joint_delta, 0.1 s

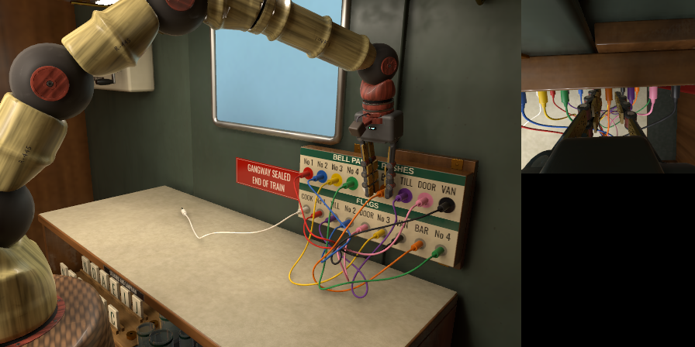R joints 4 30 14 64 5 60 -26, 792 -36 224, 19 6 -98, 33 -94 0, 28. Torso joints 190. Base. Camera 156 -710 486, 43 87 -25, 90 -44 1

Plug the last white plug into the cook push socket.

R501499500500501500499500 B500500500
